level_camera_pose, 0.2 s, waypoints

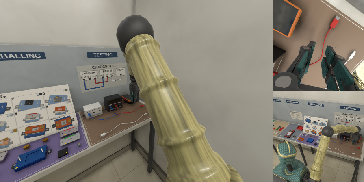R -15 386 790, 0 100 -1, 76 0 -65, 27. Base. Camera 475, 0 36 93, 100 0 0
R496597447500600499576500435027 B500500500

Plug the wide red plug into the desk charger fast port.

R504598453500600500562499422027
